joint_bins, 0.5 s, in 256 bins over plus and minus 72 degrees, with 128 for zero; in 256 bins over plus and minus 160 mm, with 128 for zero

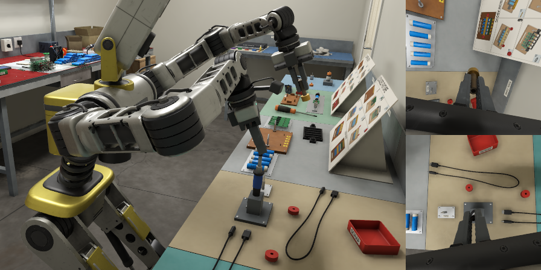R joints 108 29 -82 110 -94 94 75, 442 -59 182, 42 5 -90, 11 -99 0, 8. L joints 127 42 -99 84 -81 90 123, 535 234 276, 42 1 -91, 90 -15 41, 11. Torso joints 276. Base. Camera 465 -912 517, -18 92 -35, 98 21 5

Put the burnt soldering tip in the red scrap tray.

132 127 132 123 133 132 125 0 128 129 128 129 128 127 128 0 128 128 128 128
